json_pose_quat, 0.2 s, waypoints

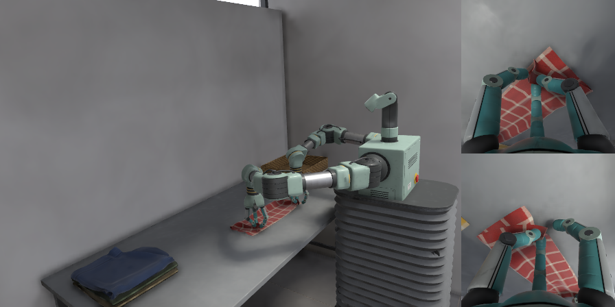R 466 14 816, 0 0 -100, -47 88 0, 18, tips 0 -4 144, 31 18 146, -7 10 145. L 488 352 815, 0 0 -100, 34 94 0, 12, tips 0 5 144, 23 -13 146, -6 -8 144. Base. Camera -368 1459 1492, 64 -73 -24, -76 -64 -8
{"right": {"position": [0.466, 0.014, 0.816], "rotation": [0.000, 0.244, -0.970, -0.002], "gripper": 0.018, "thumb": [0.000, -0.004, 0.144], "index": [0.031, 0.018, 0.146], "middle": [-0.007, 0.010, 0.145]}, "left": {"position": [0.488, 0.352, 0.815], "rotation": [0.001, -0.171, -0.985, -0.001], "gripper": 0.012, "thumb": [0.000, 0.005, 0.144], "index": [0.023, -0.013, 0.146], "middle": [-0.006, -0.008, 0.144]}, "base": [0.000, 0.000, 0.000]}

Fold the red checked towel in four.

{"right": {"position": [0.464, 0.014, 0.813], "rotation": [0.001, 0.242, -0.970, -0.001], "gripper": 0.003, "thumb": [0.000, 0.003, 0.140], "middle": [0.002, -0.001, 0.138]}, "left": {"position": [0.486, 0.352, 0.812], "rotation": [0.001, -0.169, -0.986, 0.000], "gripper": 0.000, "thumb": [0.000, -0.002, 0.140], "index": [0.024, -0.013, 0.146], "middle": [0.002, 0.001, 0.138]}}
